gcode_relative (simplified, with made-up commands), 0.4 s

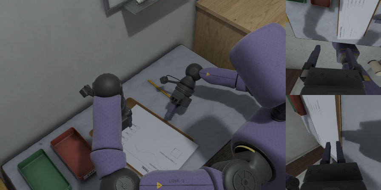R 461 -20 42, -7 76 -65, 7 -64 -76, 15. L 399 241 279, 0 0 -100, 0 -100 0, 68. Camera -9 461 972, 50 -39 -77, -66 -75 -6

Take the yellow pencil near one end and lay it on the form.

T1 G91 G1 X16.9 Y-23.1 Z12.3 A-13.4 B-4.8 C-2.8 S22.0
T2 G91 G1 X-0.1 Y-0.3 Z0.2
